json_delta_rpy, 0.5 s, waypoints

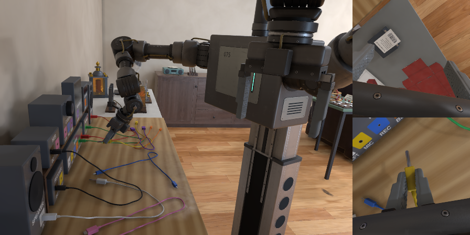R 473 -387 88, 44 -29 -85, -69 -72 -11, 14. L 413 397 414, 0 0 -100, -34 94 0, 110. Base. Camera 768 669 534, -49 -82 -29, -86 50 6

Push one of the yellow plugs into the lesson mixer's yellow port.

{"right": {"position": {"x": 70.1, "y": 33.5, "z": -24.0}, "rotation": {"roll": -12.5, "pitch": -4.5, "yaw": 22.3}, "grip": 0.00}, "left": {"position": {"x": 0.4, "y": 0.6, "z": -0.8}, "rotation": {"roll": 0.1, "pitch": -0.1, "yaw": -0.5}}, "base": {"forward": -0.1, "left": 0.0, "turn_left": 0.0}}
